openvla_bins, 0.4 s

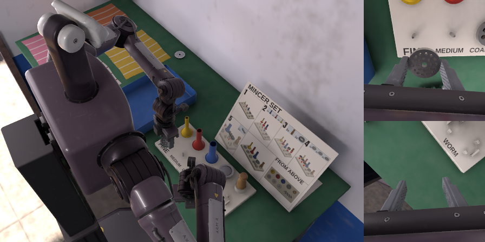R 25 263 1182, 1 42 91, 100 -3 1, 60. L -59 75 1402, 1 60 80, 52 68 -51, 53. Base. Camera 1267, -1 -60 -80

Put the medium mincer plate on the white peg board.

128 128 128 128 128 128 139 171 151 129 128 124 122 106 128 128 128
